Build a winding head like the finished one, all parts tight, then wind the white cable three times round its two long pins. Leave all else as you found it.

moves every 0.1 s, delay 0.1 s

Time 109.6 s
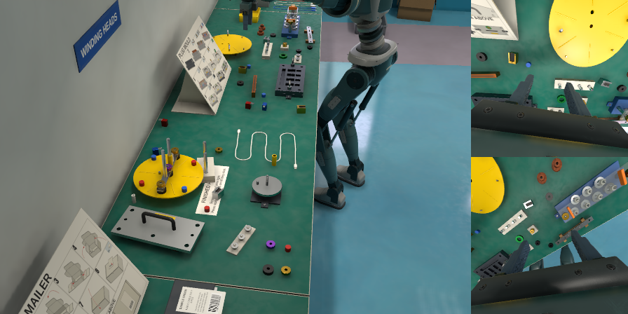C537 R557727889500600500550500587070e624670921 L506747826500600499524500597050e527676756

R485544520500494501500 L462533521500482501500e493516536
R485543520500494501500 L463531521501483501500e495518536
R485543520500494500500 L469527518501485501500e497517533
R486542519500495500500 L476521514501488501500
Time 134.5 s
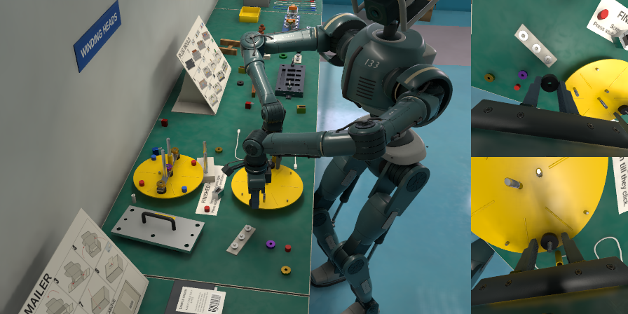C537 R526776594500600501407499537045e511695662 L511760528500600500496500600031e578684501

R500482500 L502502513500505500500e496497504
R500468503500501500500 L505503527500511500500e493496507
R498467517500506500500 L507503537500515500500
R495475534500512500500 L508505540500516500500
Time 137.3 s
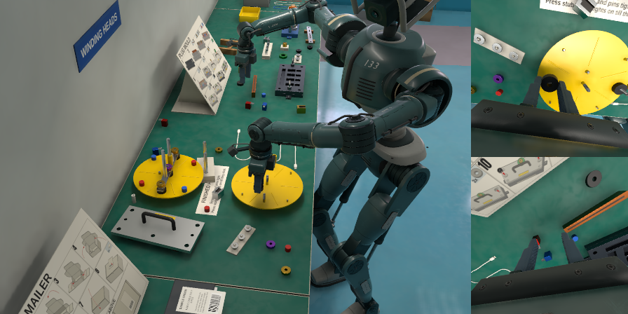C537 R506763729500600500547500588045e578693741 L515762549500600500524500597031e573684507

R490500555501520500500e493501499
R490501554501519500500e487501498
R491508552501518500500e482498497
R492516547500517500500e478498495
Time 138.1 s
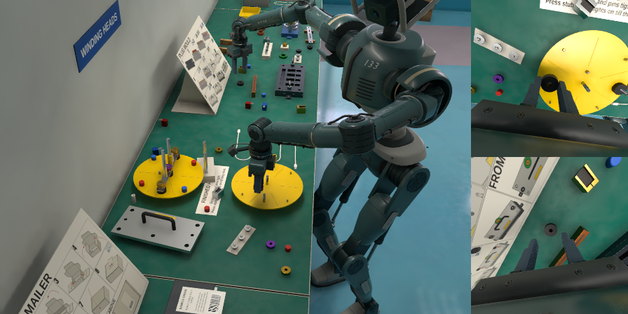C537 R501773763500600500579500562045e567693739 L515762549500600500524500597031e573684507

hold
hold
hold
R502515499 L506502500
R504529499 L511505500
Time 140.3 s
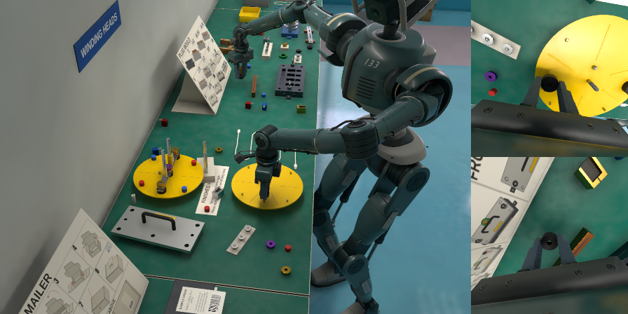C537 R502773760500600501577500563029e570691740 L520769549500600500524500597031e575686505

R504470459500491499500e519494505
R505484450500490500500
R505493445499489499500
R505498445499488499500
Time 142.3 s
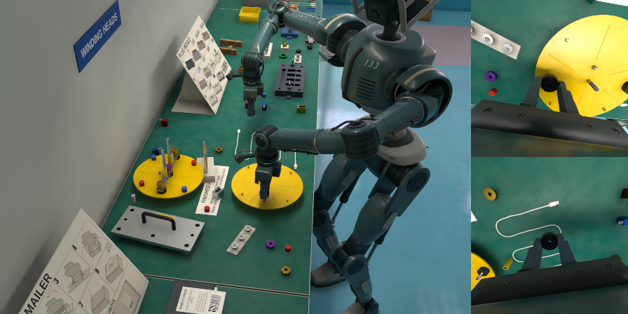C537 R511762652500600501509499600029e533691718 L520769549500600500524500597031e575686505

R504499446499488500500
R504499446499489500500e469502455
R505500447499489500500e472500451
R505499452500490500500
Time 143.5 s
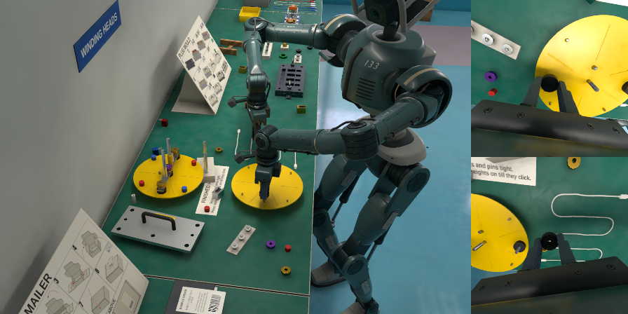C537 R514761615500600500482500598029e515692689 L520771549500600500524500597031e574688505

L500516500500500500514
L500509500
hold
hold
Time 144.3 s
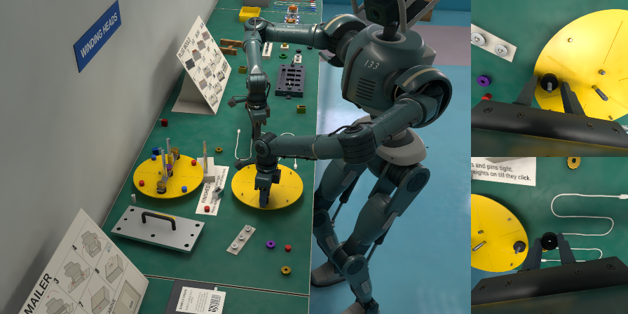C537 R514761615500600500482500598029e515692689 L520774549500600500524500597045e574689505

R504500468501498500500 L505472472500478500500
R506500455501497500500 L507484459500468500500
R506501450500497500500 L507494452500463500500
R506501448499497500500 L508498449500459500500
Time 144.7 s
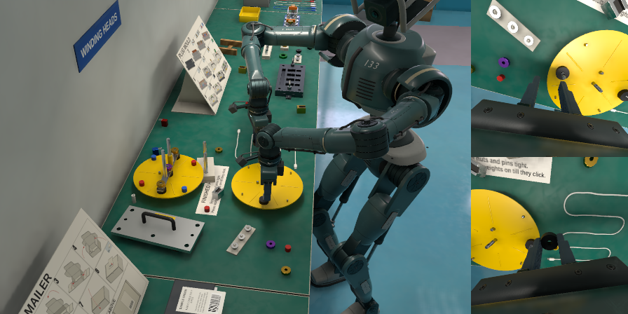C537 R515761601500600501479499598029e511693672 L522762536500600500490500599036e584682497

R506501448499497501500 L509499448500459500500e524498483
R506500449499497501500 L509499449500460500500e522496486
R506500450500497500500 L508499450500461500500
R505501457500497500500 L507499455499465500500
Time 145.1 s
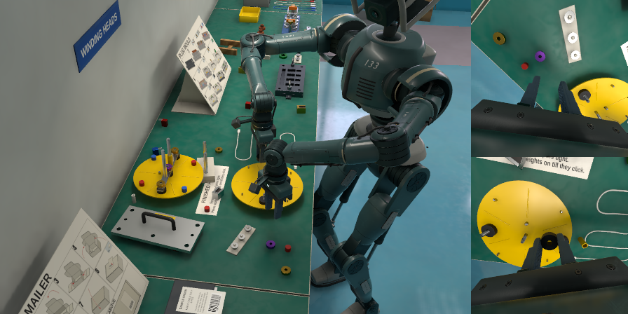C537 R517762582500600500476500597029e511695656 L525762517500600500442500581036e591682492

R504501468 L506499464499471500500
R502500483499499500500 L503499480500483500500
R501499495499499500500
R500500500
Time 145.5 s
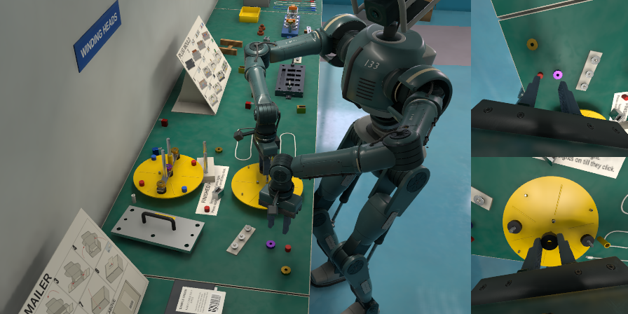C537 R519762568500600500473500596029e514696642 L527761502500600500414500551036e597682488

hold
L500500500
hold
R502501501
R506504502
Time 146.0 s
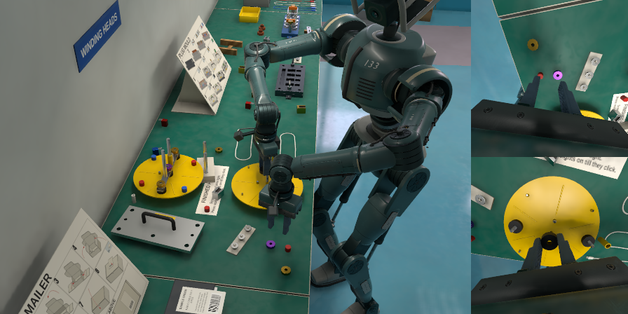C537 R519762569500600500472500596029e514696642 L527761502500600500414500551036e597682488

R509507503
R509507504
R506507503
R502507502
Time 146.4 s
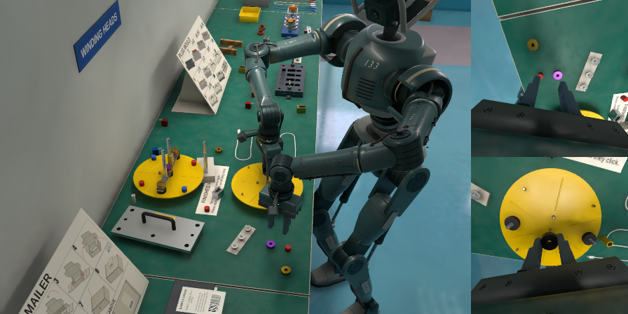C537 R522764570500600500472500596029e514697643 L527761502500600500414500551036e597682488

R499507501
R497506500
R498505500
R500505500500500501500
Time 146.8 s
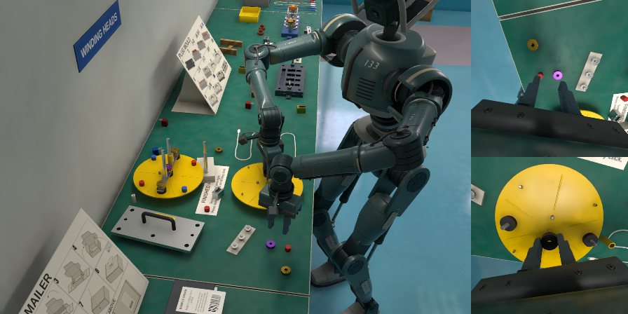C537 R522767570500600500472500596029e514698643 L527761502500600500414500551036e597682488

R500504500
hold
R500501500
hold
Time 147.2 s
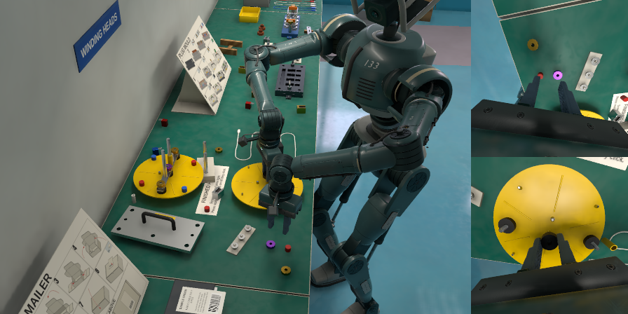C537 R522769570499600500472500596029e515699643 L527761502500600500414500551036e597682488

hold
R500509500
R500518500
R500521500
R500517499500500500516
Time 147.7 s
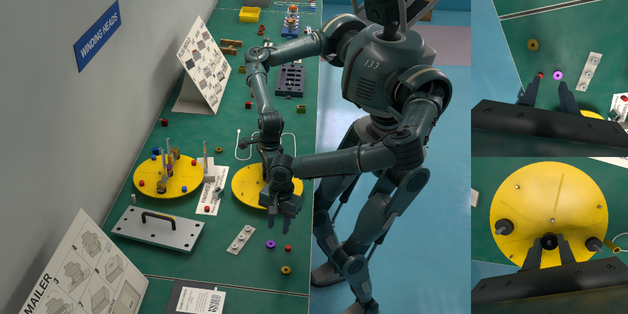C537 R522772570499600500472500596029e515701643 L527761502500600500414500551036e597682488

R500512500
hold
hold
R500497500
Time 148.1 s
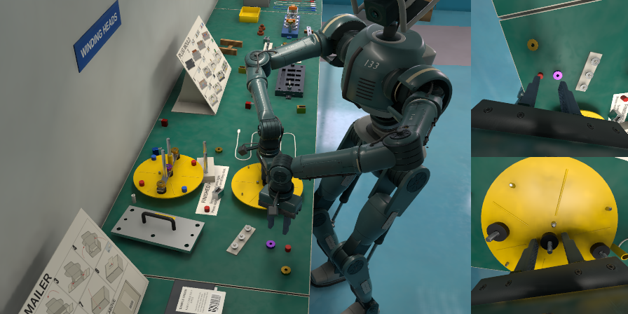C537 R522777570499600500472500596045e516703642 L527761502500600500414500551036e597682488

R500483500
R500466501500502500495 L500500503500501500500
R498455509500508500500 L497500516500504500500
R497456520500517500500 L493500532500509500500
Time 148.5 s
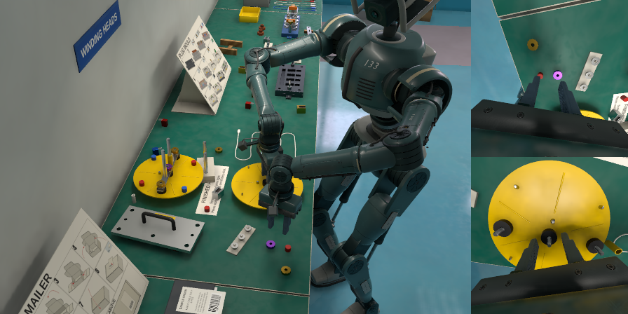C537 R522770570499600500473500596040e515700643 L527761502500600500414500552036e597682489

R493470536500529500500 L490500545500512500500
R491487548500538500500e493489546 L490500550500513500500
R490497555501544499500 L489500552500514500500
R491500555501545499500 L489500551500514500500
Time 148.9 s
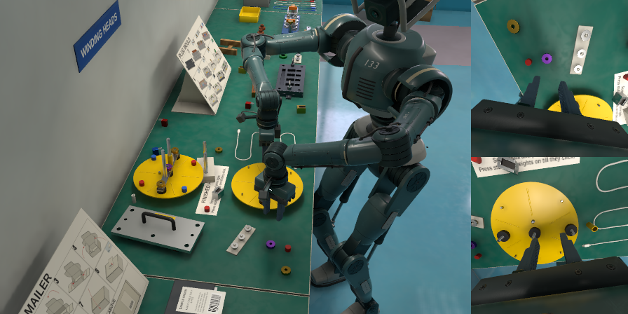C537 R520757584499600500511500599040e511692657 L523761519500600500423500564036e590681493

R491502555501545500500 L491501546500513500500
R490500554500544500500 L493499537500510500500
R490500555500545500500 L496500522500506500500
R490500555501545500500 L498500508
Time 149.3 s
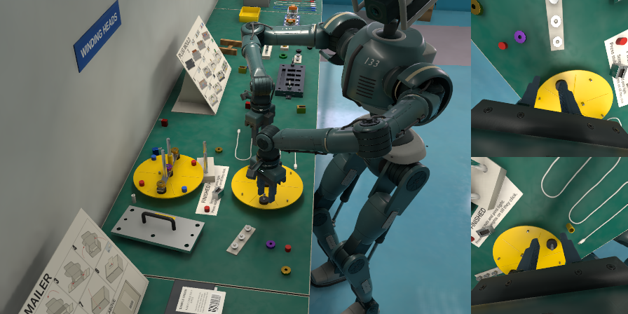C537 R515757610500600500574500567040e514692686 L520761539500600500437500578036e579681501

R490500554501545500500
R490500554501546500500
R491500554501545500500
R491500555500545499500
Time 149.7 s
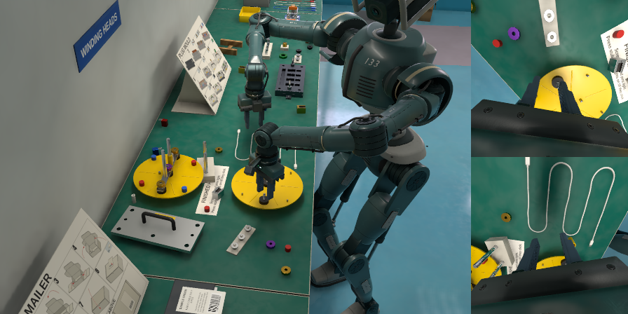C537 R511757632499600501600500508040e524692708 L519761540500600500437500578036e579681501

R490500555500545500500
R490500554500545500500
R490500554501545500500
R489500555501545500500
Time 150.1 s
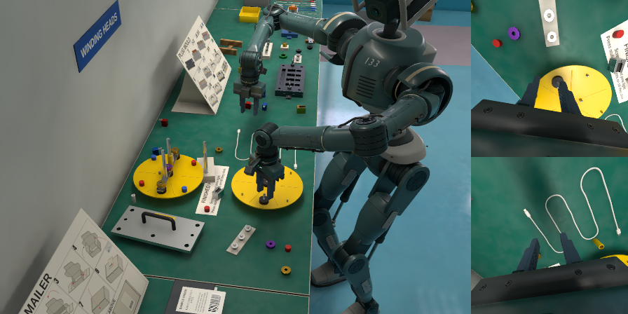C537 R508757655500600500584500446040e540690724 L519761540500600500437500578036e579681501

R489500554500544500500
R490500554500545500500e535500522
R490500555500545500500 Le500498501
R490500554500544500500
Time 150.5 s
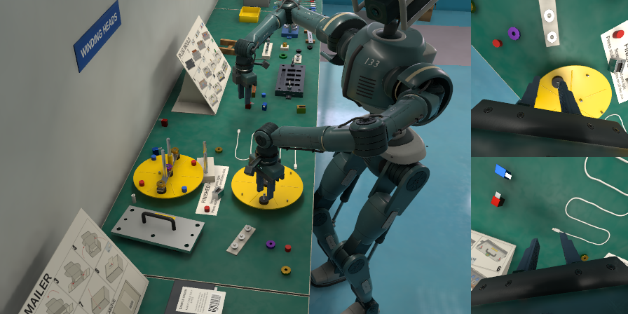C537 R504757679500600500533500406040e554690734 L519762540500600500437500578036e579682501

R489500554500544500500
R490504552501543499500e520499509
R492511543501535500500e513502505 Le500502499
R495516530500524500500
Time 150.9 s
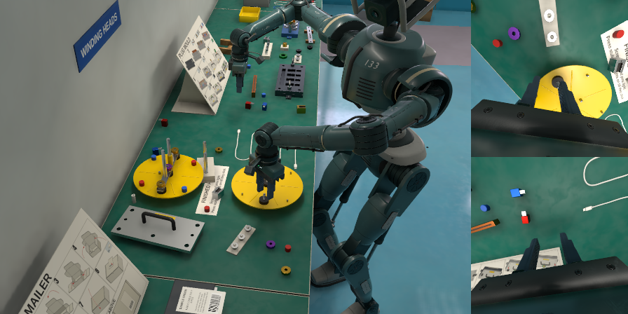C537 R500758701500600500472500404040e563689738 L519761540500600500437500578036e579681501

R497512516500513500500
L501501500
hold
hold
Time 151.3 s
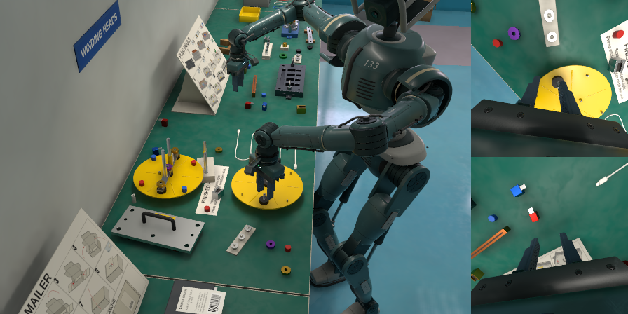C537 R499762707500600500456500410040e564689738 L519761540500600500437500578036e579681501

hold
hold
B499498499
B498495496
B496489491
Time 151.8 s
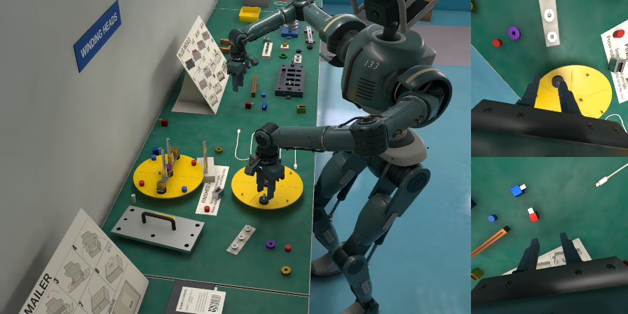C537 R499762707500600500457500410040e564689738 L519761540500600500438500578036e579681501

B494483485
B491477480
B489472477
B487468474
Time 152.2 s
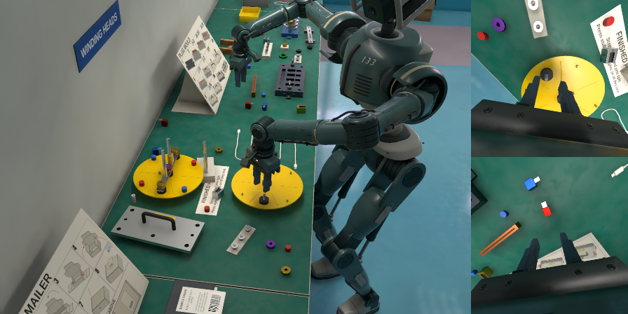C537 R503762721500600500453500412040e571689751 L516761553500600500441500581036e572681514

B486465471
B485464470
B485464469
B486464469
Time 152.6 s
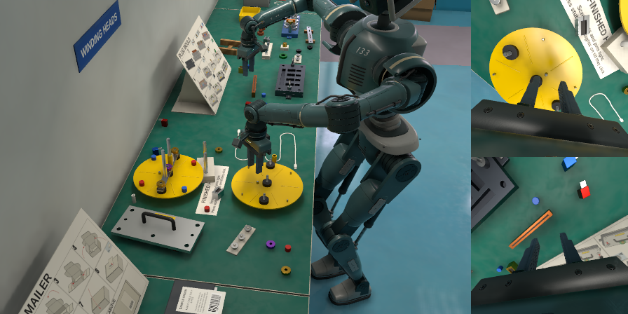C537 R513762746500600500445500416040e583689771 L511761579500600500448500586036e564681535

B486465470
B487467472
B488470475
B490474479
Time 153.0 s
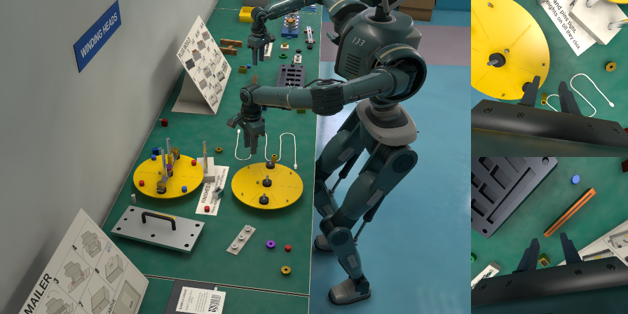C537 R523762768500600500439500421040e593689785 L509761601500600499455501589036e559681550

B492479483
B494485487
B497491492
hold
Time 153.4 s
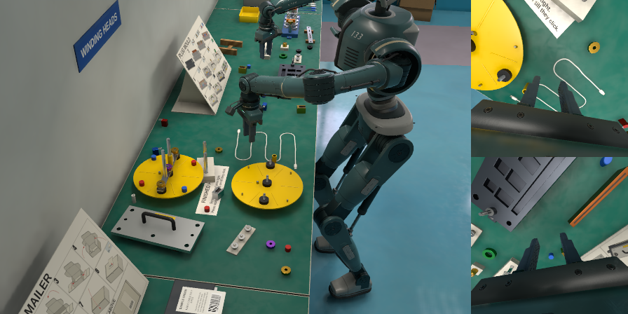C537 R531762783500600500435500424040e602689796 L508761617500600499460500592036e556681564

B500497497
B499492493
B498485488
B497479484
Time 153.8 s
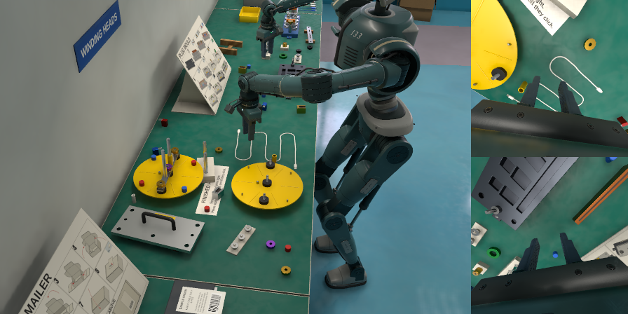C537 R533762786500600500434500425040e604689799 L508761620500600500461500592036e554681567

B497474481
B497470478
B496466475
B496464472
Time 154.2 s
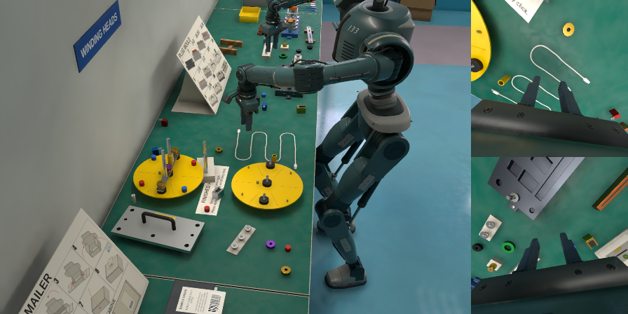C537 R540762801500600500430500428040e611689810 L506761637500600500466500594036e549681581

B495463471
B495463471
B495464472
B496465472
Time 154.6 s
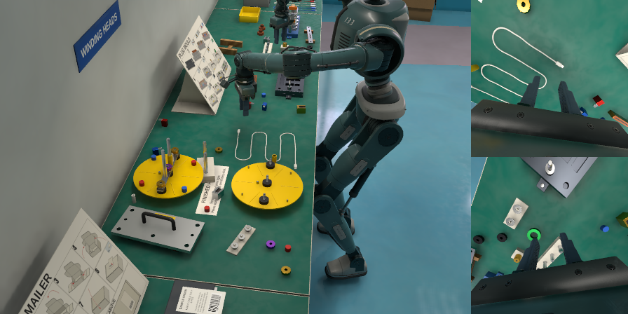C537 R553762826500600500424500435040e627689830 L504761666500600500475500597036e542681608

B496467474
B497469476
B497473480
B498478483
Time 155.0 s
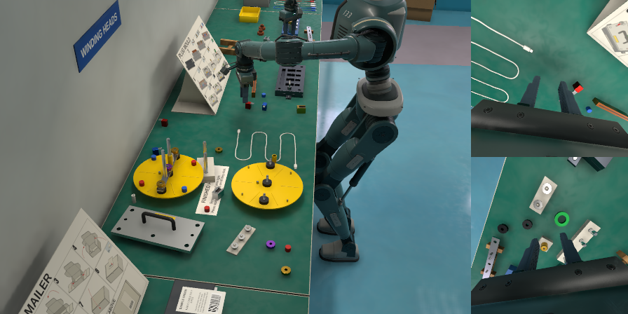C537 R566762845500600500419500441040e639689843 L505761688500600499482500598036e538681628

B498484487
B499489491
hold
hold
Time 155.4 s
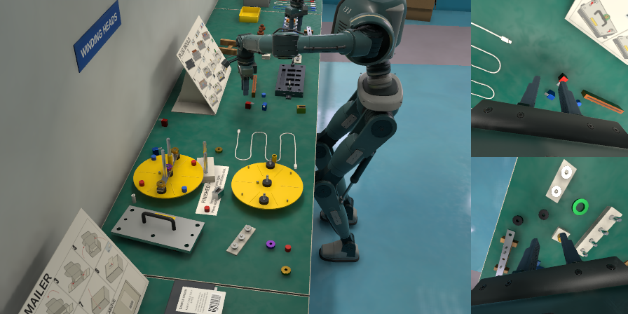C537 R572762853500600500417500444040e644689847 L506761699500600499485500599036e537681635

hold
hold
hold
R509501516500507500500
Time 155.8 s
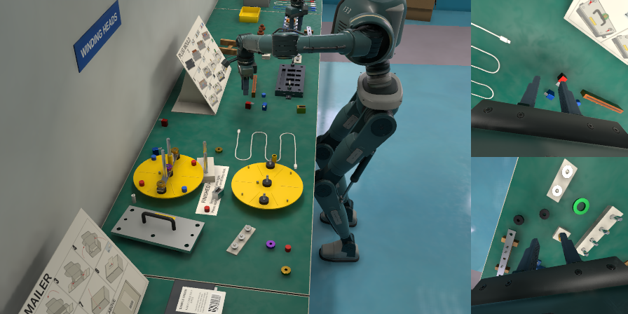C537 R572762853500600500417500444040e644689847 L506761698500600500485500599036e537681635

R519501532500515500500
R526502545500520500500
R528502549500522500500
R529502551500523500500
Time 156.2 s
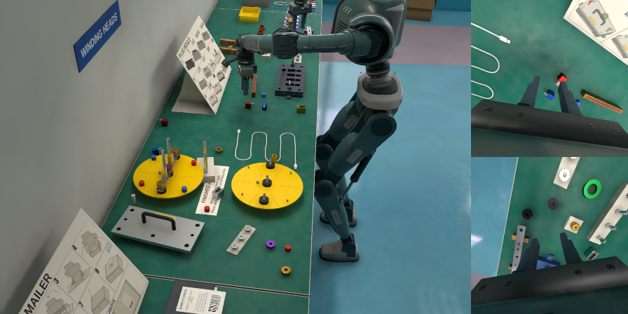C537 R580762866500600500407500463040e649688846 L506761699500600500485500599036e537681635

R529502551500523500500
R529506550500523500500e501502501
R528511547501521500500e496503502
R519520532501515500500e491503503
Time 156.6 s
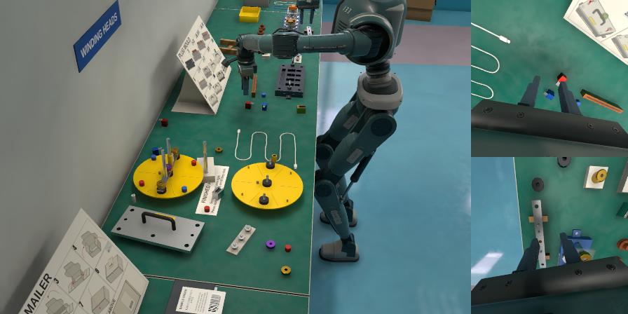C537 R592764887500600499400500495040e650688846 L506761699500600500485500599036e537681635

R509526517501508500500e489502504
R502520505e491502502
R501508501e496501501
Re500500501
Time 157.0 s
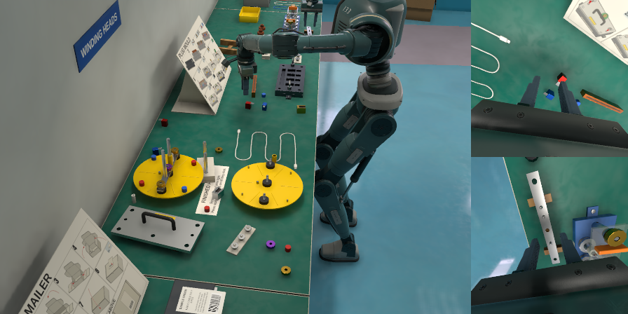C537 R596772894500600500400500506040e646689847 L506761699500600500485500599036e537681635

hold
hold
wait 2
R499500499
hold
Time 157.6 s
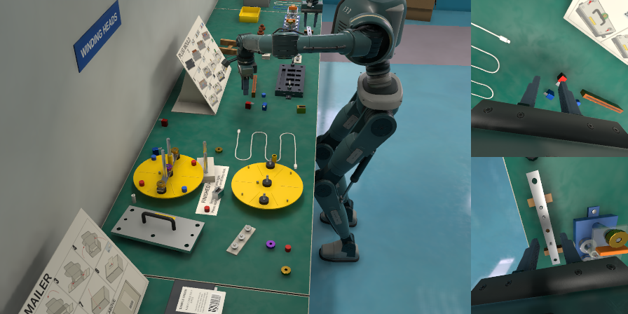C537 R596772894500600500400500505040e646689846 L506761699500600500485500599036e537681635

hold
hold
R502513498
R504526497500500499500
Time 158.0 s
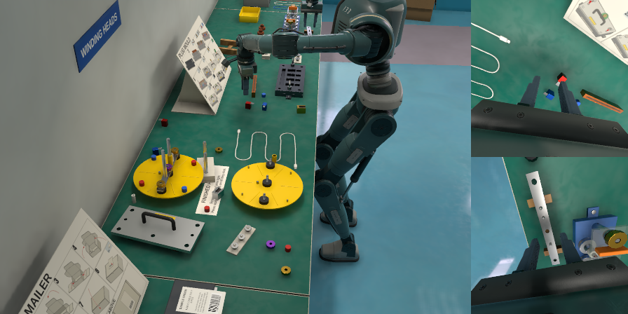C537 R596774893500600500400500505040e646689847 L506761699500600500485500599036e537681635

R503530498
R501525500
R500515500
R501506500500500500460
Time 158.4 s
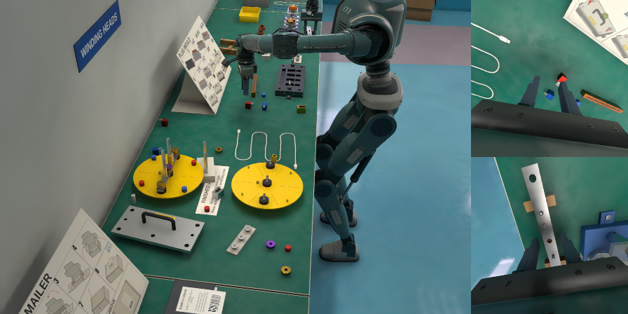C537 R597784893501600500400501505040e642690847 L506761699500600500485500599036e537681635

hold
hold
hold
hold
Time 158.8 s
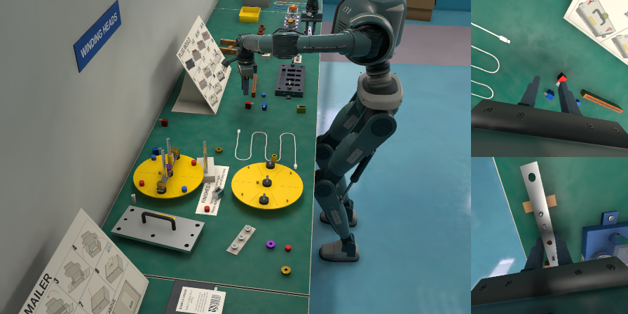C537 R597785893501600500400501505022e641690848 L506761699500600500485500599036e537681635

hold
R500497500
R500482500
R499464499
R498451494500497500500e525495495
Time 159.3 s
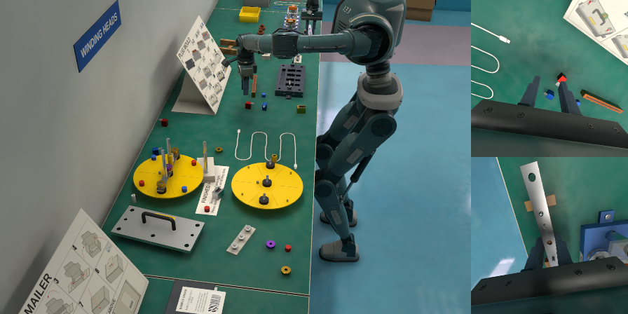C537 R597777893501600500400501505022e645689847 L506761699500600500485500599036e537681635

R496448488500493500500e526498494
R492454477500487501500
R490467466499481500500
R488481459499477500500
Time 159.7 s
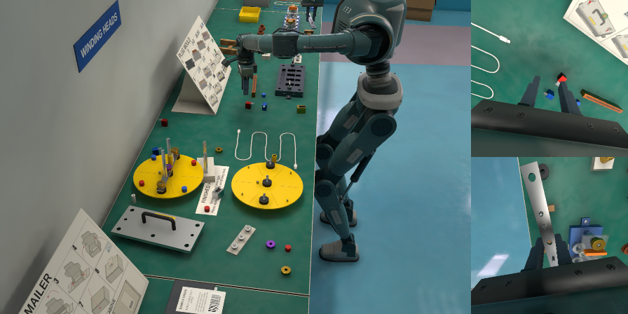C537 R595760886500600501400500492022e653688844 L506761699500600500485500599036e537681635

R487492457500476500500
R487498455500476500500
R487499455499477500500
R487499456499476500500e501501500
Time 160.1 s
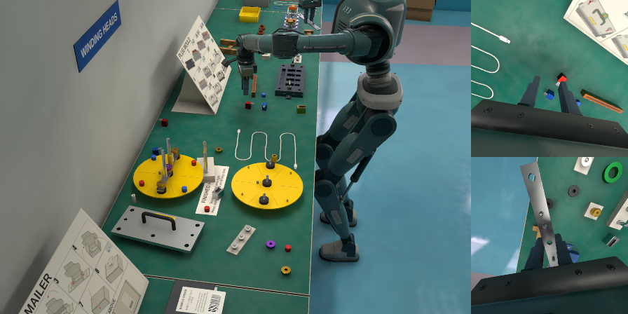C537 R588757866501600501411501455022e658686843 L506761699500600500485500599036e537681635

R487499456499476500500e498503501
R486499456500476500500e495504503
R487499457500477500500
R487500456499476500500
